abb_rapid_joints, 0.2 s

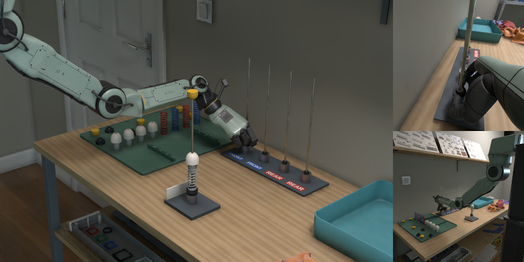R joints -6 43 48 -41 -69 111, 862 -43 46, 50 4 -86, 5 -100 -2, 14, tips 23 33 129, 23 78 131, 8 54 76, -13 52 67. Torso joints 644. Base. Camera -289 -1628 947, 47 79 -40, 86 -51 1
MoveAbsJ [-6.2,43.2,47.7,-40.9,-69.1,111.2], vmax, fine, tool0;
g_MoveTo 14.3;
Set_thumb [22.6,32.8,128.9];
Set_index [23.3,78.5,130.7];
Set_middle [7.7,53.8,76.0];
Set_ring [-13.4,52.2,67.5];
Set_torso [643.9];
Set_base [0.0,0.0,0.0];

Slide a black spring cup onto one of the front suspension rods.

MoveAbsJ [-6.2,43.2,47.6,-40.9,-69.0,111.3], vmax, fine, tool0;
g_MoveTo 15.5;
Set_thumb [22.4,31.9,128.8];
Set_index [23.2,79.3,130.6];
Set_middle [7.7,53.3,76.8];
Set_ring [-13.4,52.3,67.5];
